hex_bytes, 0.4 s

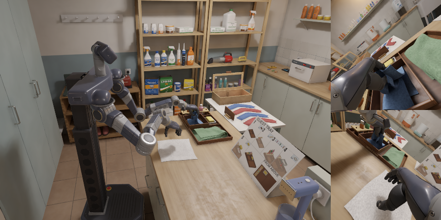R 51 833 1293, -6 99 13, 89 0 45, 68, tips 15 5 124, 21 88 125, 4 88 125, -13 89 121, -28 91 109. L 256 848 1579, 32 94 9, -91 34 -23, 0, tips 13 -51 119, 26 -60 127, 3 -63 128, -13 -52 122, -28 -52 109. Base. Camera 927, 0 45 90, 100 -1 0

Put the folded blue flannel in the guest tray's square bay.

8008008008008008004A28008008008008008008008008008008008008008008007FC9598E48337F1804FFF800800800800800800800800800800800800800800800800800800
